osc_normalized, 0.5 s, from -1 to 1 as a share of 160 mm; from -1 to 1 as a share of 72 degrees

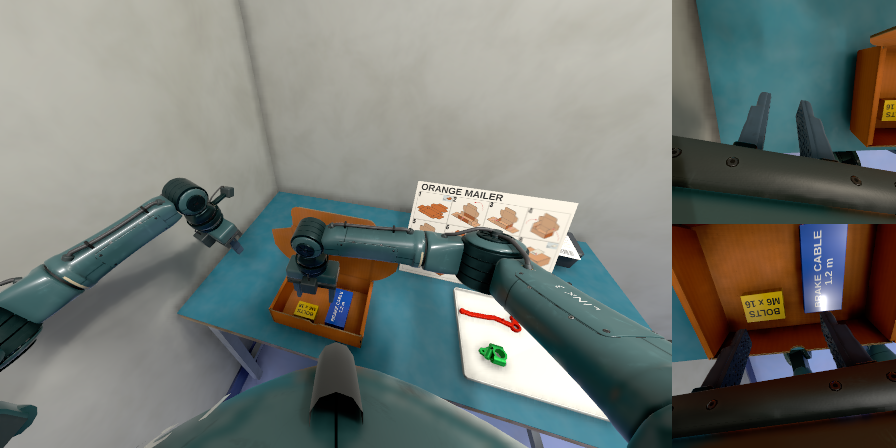R 417 52 117, 2 1 -100, -18 -98 -1, 71. L 530 282 173, 25 -7 -97, -51 -86 -6, 28. Base. Head 0 42. Camera 113 1 630, 74 0 -67, 0 -100 0

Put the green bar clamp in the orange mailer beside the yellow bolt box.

[-0.177, -0.792, -0.001, 0.008, -0.044, 0.298, -0.29, 0.000, 0.000, 0.000, 0.000, 0.000, 0.000, 0.50, 0.000, 0.000, 0.000, 0.000, 0.000]
